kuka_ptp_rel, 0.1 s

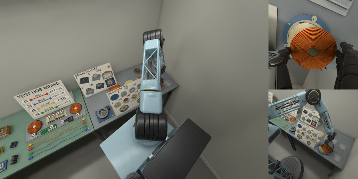R joints 46 70 -18 90 39 27 -2, 421 -587 83, -1 1 -100, 8 -100 -1, 145, tips 0 -85 177, 30 95 177, 0 83 179, -30 95 177. Torso joints 851. Base. Camera -6 155 1132, 43 -38 -82, -67 -75 0

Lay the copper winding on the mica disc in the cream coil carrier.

PTP_REL {A1 -1.23, A2 -0.12, A3 -0.60, A4 0.93, A5 1.66, A6 -0.39, A7 3.52}
GRIP(130.0)
